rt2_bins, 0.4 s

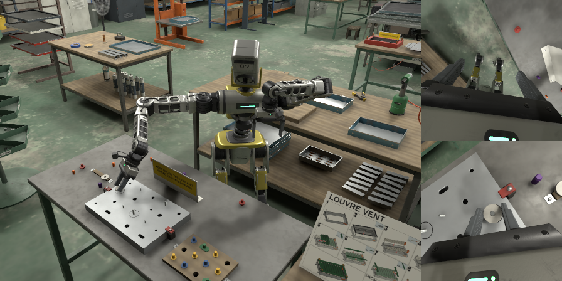R 393 -640 65, 23 -53 -82, -91 -40 0, 39. L 402 35 312, 0 0 -100, 0 -100 0, 110. Base. Camera 1717 -328 1051, -86 8 -50, 9 100 0

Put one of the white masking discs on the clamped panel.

0 128 128 119 128 128 128 140 128 128 128 128 128 128 0 128 128 128
